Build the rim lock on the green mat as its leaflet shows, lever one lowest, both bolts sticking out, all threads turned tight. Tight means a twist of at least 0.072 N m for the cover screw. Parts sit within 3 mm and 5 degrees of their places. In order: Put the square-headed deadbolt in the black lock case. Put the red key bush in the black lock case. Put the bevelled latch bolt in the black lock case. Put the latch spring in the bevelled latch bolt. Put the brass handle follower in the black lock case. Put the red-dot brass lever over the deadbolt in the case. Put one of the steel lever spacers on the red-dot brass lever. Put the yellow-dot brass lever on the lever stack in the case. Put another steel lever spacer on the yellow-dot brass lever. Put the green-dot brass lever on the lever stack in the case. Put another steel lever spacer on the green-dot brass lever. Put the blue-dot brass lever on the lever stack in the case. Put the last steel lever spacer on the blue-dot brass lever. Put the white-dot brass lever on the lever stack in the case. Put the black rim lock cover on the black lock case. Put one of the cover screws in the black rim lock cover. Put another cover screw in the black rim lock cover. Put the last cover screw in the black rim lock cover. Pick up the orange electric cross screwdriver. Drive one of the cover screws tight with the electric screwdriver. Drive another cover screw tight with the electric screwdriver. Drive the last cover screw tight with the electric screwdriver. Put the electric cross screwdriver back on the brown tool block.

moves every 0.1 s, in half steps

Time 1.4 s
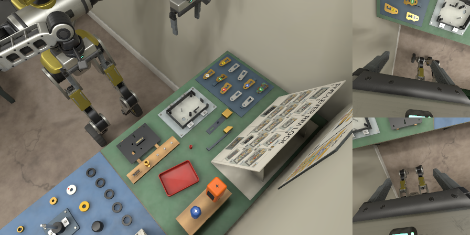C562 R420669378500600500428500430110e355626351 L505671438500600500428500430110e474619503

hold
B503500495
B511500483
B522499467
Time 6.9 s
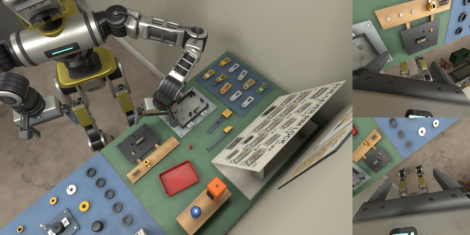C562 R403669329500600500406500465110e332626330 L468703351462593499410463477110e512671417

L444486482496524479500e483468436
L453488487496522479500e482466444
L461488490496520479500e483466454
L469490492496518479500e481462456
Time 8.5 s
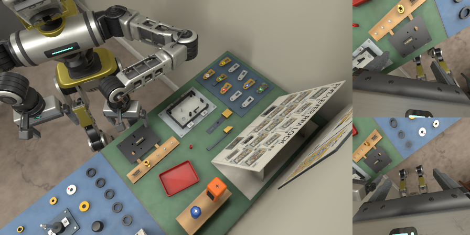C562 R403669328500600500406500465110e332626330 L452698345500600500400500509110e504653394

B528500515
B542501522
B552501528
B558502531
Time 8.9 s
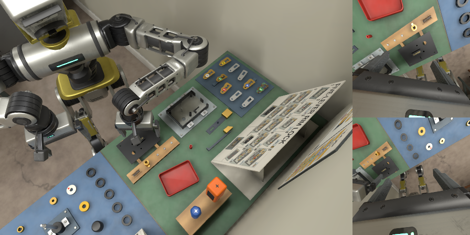C562 R417669312500600500409500459110e344626312 L465698333500600500400500502110e511653387

R502500500 L502500500 B559502531
B556502530
B549501526
B539501521
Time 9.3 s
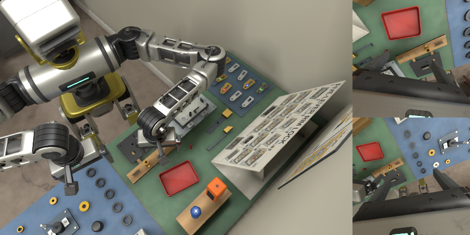C562 R437669293500600500413500451110e364626286 L482698318500600500400500493110e524653376

B525500514
R498498502 L498498502 B511500507
R496498504 B501500506
B498500515
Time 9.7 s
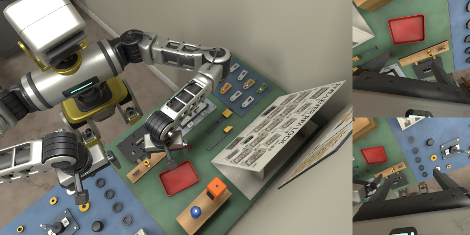C562 R441669291500600500414500448110e371626279 L486698317500600500400500490110e528653374

L500500500 B499500528
L502502500 B500500540
R504500500 B501500550
L502500502 B501500559
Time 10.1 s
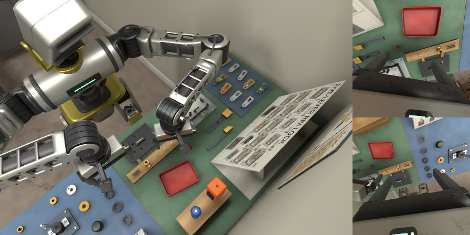C562 R453669296500600500422500438110e383626276 L494698328500600500403500478110e528653388

B501500566
B500500572
L500500502500498500500 B500500576
B500500578
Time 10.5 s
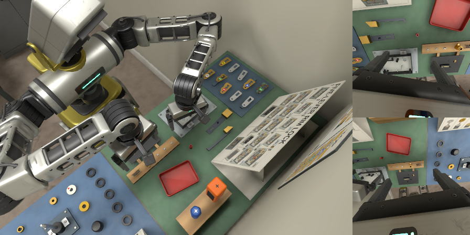C562 R472669309500600500437500422110e406626274 L505698349500600500410500456110e525653414

L500500500 B500500577
B500500574
B500500569
B500500563
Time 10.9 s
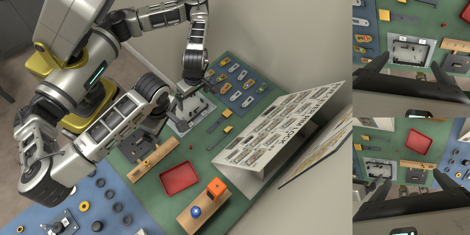C562 R486669326500600500456500410110e431626277 L510698372500600500422500437110e515653440

B500500556
B500500547
L500500498 B500500535
B500500523
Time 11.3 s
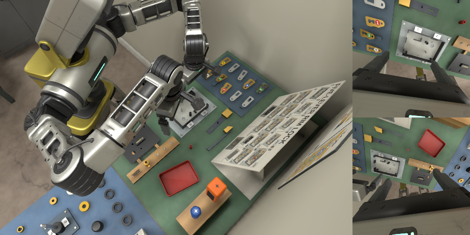C562 R493669337500600500468500405110e446626282 L511698385500600500431500428110e506653456

R498500498 L500500498500502500500 B500500511
L498500498
R500500498
R500500498
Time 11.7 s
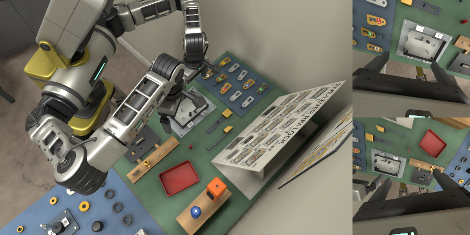C562 R494669337500600500469500405110e448626283 L511698386500600500431500428110e505653457

hold
hold
R491512493500492500494 L513508493500500500493
R478526485500484500479 L532516484500502500474
R459548471500470500500 L556530470
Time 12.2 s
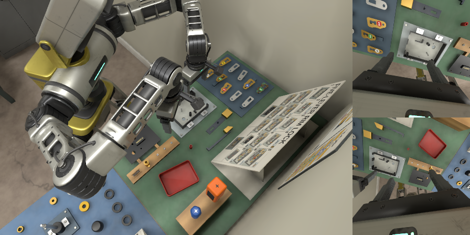C562 R491672336500600500474500403089e447627280 L514700385500600500431500428084e505654456

R442566459500458500482 L577542460500504500480
R431578452500450500500 L590550454
R427582449500446500483 L594552452500504498483
R427584451500446500500e432550444 L590554454500504498500
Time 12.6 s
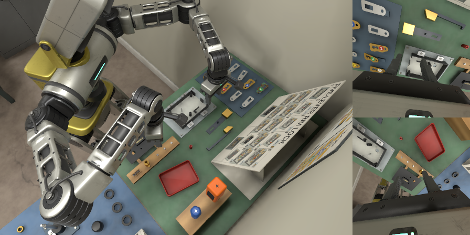C562 R478688326501600500510500400054e436638267 L532709376499600500429500430047e508659443

R427584451500446502483e427548451 L581554459498504498497
R427582449500446502500e420554457 L553548474
R427582451500448500485e415552466 L525538489
R431582454500450500500 L508520497500500498500
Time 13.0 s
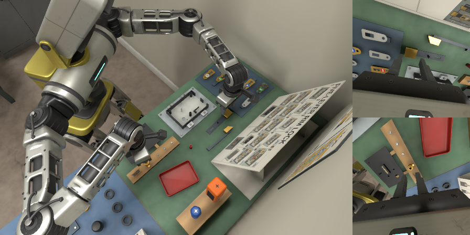C562 R462706315500600500548500412022e419650257 L544720370500600500428500431044e509663433

R440578461500456500500 L502508498
R463562474500472500500
R483542488498486500500
R494522495
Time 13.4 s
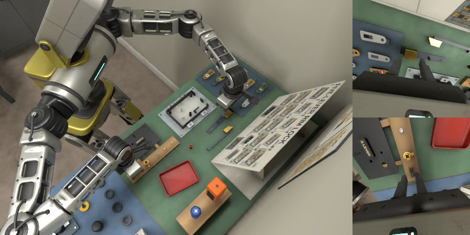C562 R453720309501600500567500426022e407657254 L544721369500600500427500431044e509664432

hold
hold
hold
L502512500
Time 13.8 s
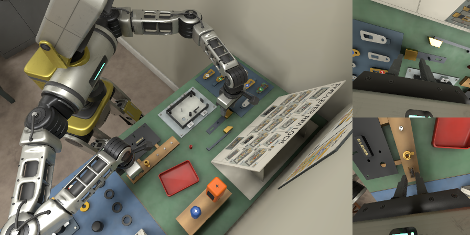C562 R453720308501600500567500426022e407657254 L544721370500600500428500431044e509664432

L502524500
L502530500
L502528500
L500516500
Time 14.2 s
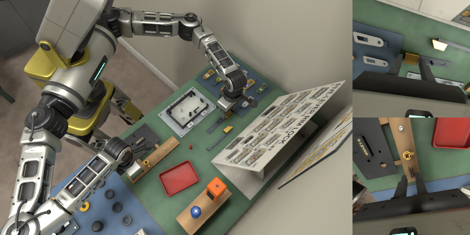C562 R453720308501600500567500426022e407657254 L545727370500600500428500431044e508667432

L500506500
hold
L500500500
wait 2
L500500500500500500482
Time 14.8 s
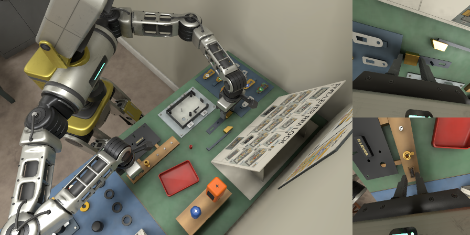C562 R453720308501600500567500426022e407657254 L545727370500600500428500431041e508667432

hold
hold
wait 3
L500484500
L498464502e504476502
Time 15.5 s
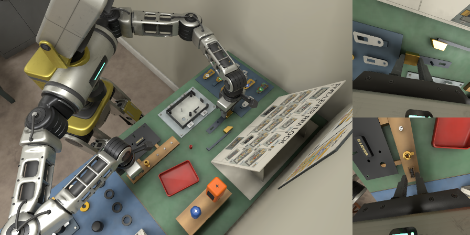C562 R453720308500600500567500426022e407657254 L545725370500600500427500431034e508667432

L491438507e502466518
L476424517e503464530
L447440538500502502500e499472562
L421468559e492486590
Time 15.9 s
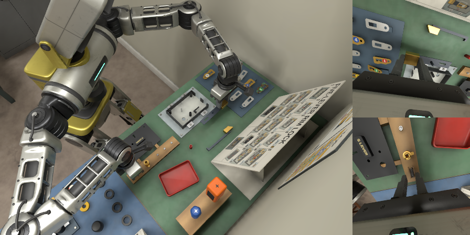C562 R453721308500600500567500426022e407657254 L536712375500600500427500432034e509660439

L410486570500504502500e487496595
L410490568e482498589
L421506557500502502500e480504570
L439520543
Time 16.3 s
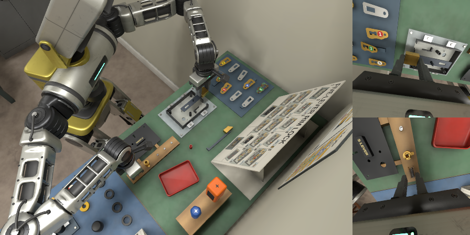C562 R453720308501600500567500426022e407657254 L518712389500600499426500433034e505659458

L465528524
L489528509
L498518502
hold
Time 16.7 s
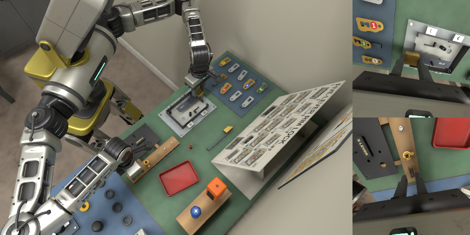C562 R453720308500600500567500426022e407657254 L516717391500600500426499433034e503662462

L500500500
hold
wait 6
L502502498
L502504498
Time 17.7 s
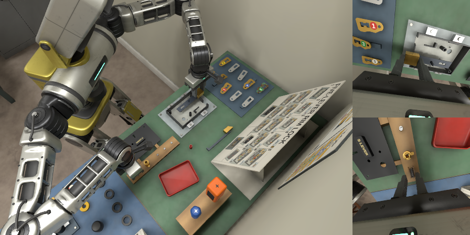C562 R453720308501600500567500426022e407657254 L516717390500600500426499433034e503662462

L500508500
L500510500
L500510500
L500508500
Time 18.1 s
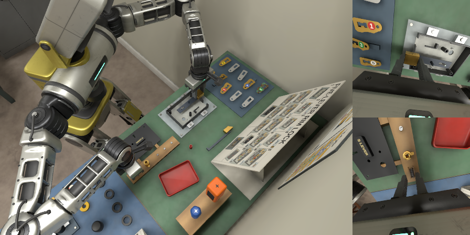C562 R453720308500600500567500426022e407657254 L516720390500600500426499433034e503663462

L500508500
L500510500
L500510500
L500510500
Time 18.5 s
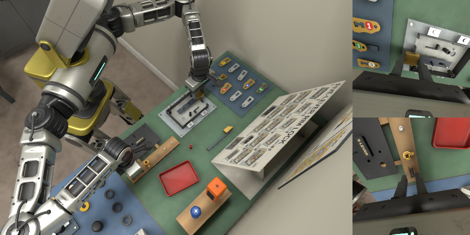C562 R453720308500600500567500426022e407657254 L516722391500600500426499433034e503664462

L500510500
L500510500
L500510500
L500506500
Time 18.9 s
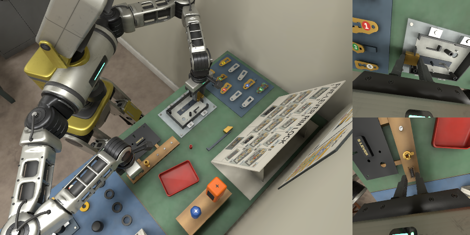C562 R453720308500600500567500426022e407657254 L516724391500600500426499433034e503665462

hold
hold
L500502500500502500510
L500502500500502500506
L498502500500500500500
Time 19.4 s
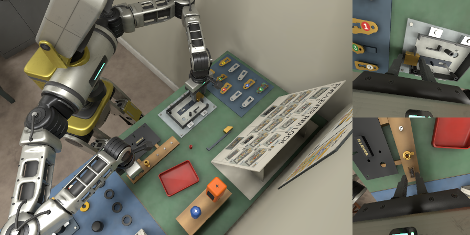C562 R453720308501600500567500426022e407657254 L516725391500600500425500434040e503666462

hold
L500492500
L500476500
L499460490
